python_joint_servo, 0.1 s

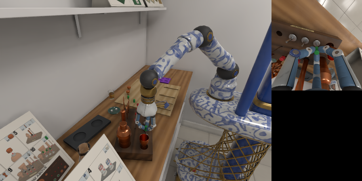R joints -58 46 11 74 -10 59 -34, 305 515 120, 1 2 -100, -25 97 2, 10, tips 0 -13 146, 12 6 146, -11 6 145. Torso joints 531. Base. Camera 44 969 616, 50 -71 -49, -82 -57 -1
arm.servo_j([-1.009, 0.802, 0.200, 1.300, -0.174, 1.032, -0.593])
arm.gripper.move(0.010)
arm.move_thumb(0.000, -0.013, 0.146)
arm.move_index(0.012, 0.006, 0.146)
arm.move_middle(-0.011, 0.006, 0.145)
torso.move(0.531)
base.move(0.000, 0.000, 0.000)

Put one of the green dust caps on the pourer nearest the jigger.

arm.servo_j([-1.010, 0.805, 0.200, 1.300, -0.174, 1.028, -0.592])
arm.gripper.move(0.000)
arm.move_thumb(0.000, -0.005, 0.142)
arm.move_index(0.004, 0.001, 0.142)
arm.move_middle(-0.003, 0.000, 0.141)
